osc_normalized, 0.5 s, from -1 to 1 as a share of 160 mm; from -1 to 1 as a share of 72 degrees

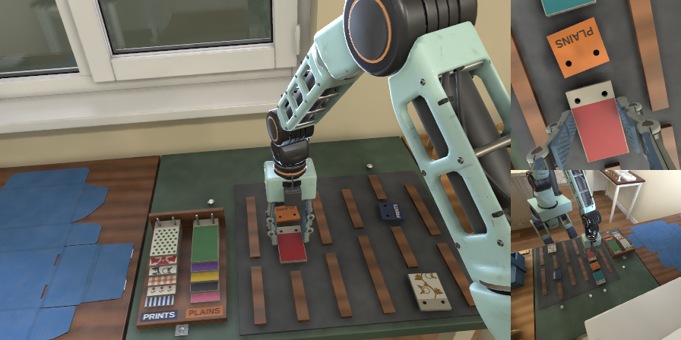R 536 14 35, 0 0 -100, -35 -94 0, 55. Camera -15 299 703, 73 -28 -62, -40 -91 -5

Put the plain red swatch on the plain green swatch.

[0.092, 0.186, 0.358, 0.000, 0.000, 0.000, 0.33]
